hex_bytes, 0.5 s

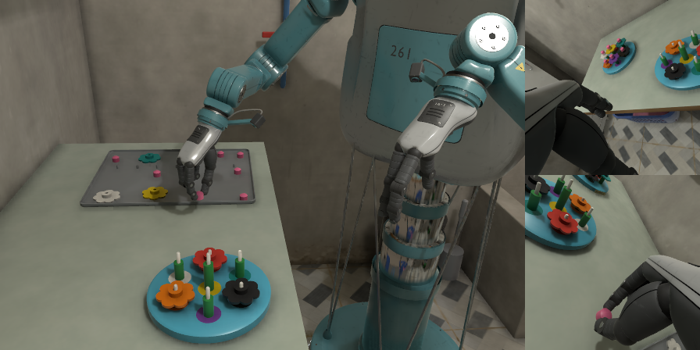R -121 442 805, 0 100 0, -63 0 -77, 5, tips 15 32 124, 16 59 126, 6 44 66. L 214 299 548, 0 100 0, 69 0 72, 96, tips 15 12 123, 21 -106 124, 4 -106 125. Base. Camera 1290, 1 44 90, 100 -2 0

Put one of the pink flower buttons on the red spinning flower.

CABBA074F8117EF5D9FFF8008008008008008008028107D2800800800800800800000800800800800800800800800800800800800
